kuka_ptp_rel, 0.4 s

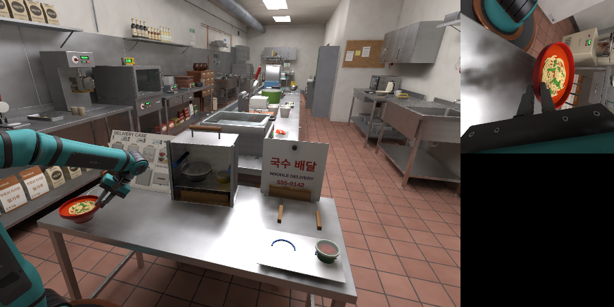R joints 25 -11 129 27 99 -56, 389 -44 80, -31 63 -71, -32 63 70, 14. Base. Camera -412 -630 634, 93 5 -36, 6 -100 1

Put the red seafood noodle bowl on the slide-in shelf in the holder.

PTP_REL {A1 9.56, A2 2.36, A3 -1.78, A4 -12.27, A5 4.46, A6 -15.27}
GRIP(0.1)
